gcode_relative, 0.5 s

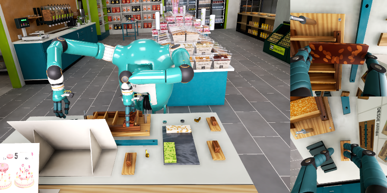R 520 -334 163, -1 -1 -100, 100 1 -1, 23, tips 0 -21 145, 12 20 147, -12 19 147. L 428 6 112, 0 0 -100, 99 14 0, 126, tips 0 76 145, 12 -75 146, -12 -74 146. Base. Camera 1425 349 696, -89 -22 -40, -22 97 -5

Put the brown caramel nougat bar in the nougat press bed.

T1 G91 G1 X0.0 Y0.0 Z0.0 A0.0 B0.0 C0.0 S22.6
T2 G91 G1 X-61.7 Y-77.6 Z-7.8 A-0.2 B0.1 C1.2 S118.2
